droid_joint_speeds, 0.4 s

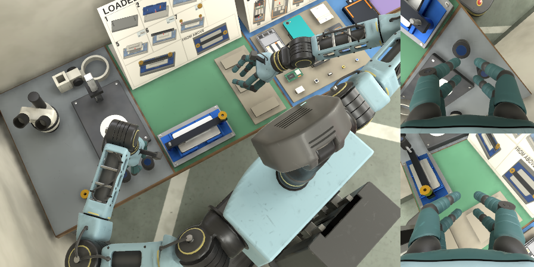R joints 21 101 -57 138 67 -14 93, 382 -233 913, 50 50 -70, 71 -70 0, 22, tips 18 -19 131, 19 19 131, -19 19 131, -19 -19 131. L joints 52 48 -64 115 66 -96 -1, 415 170 887, 0 -1 -100, -49 87 -1, 23, tips 19 19 131, 19 -19 131, -19 -19 131, -19 19 131. Torso joints 711. Base. Camera 24 297 2151, 24 -24 -94, -69 -72 1

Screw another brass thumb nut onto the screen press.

[0.00, 0.00, 0.00, 0.00, 0.00, 0.00, 0.00, 0.81, 0.000, 0.000, 0.000, 0.000, 0.000, 0.000, 0.000, 0.000, 0.000, 0.000, 0.000, 0.000, -0.20, 0.43, 0.25, -0.39, 0.11, 0.28, 0.37, 0.80, 0.000, 0.000, 0.000, 0.000, 0.000, 0.000, 0.000, 0.000, 0.000, 0.000, 0.000, 0.000, 0.000, 0.000, 0.000, 0.000]
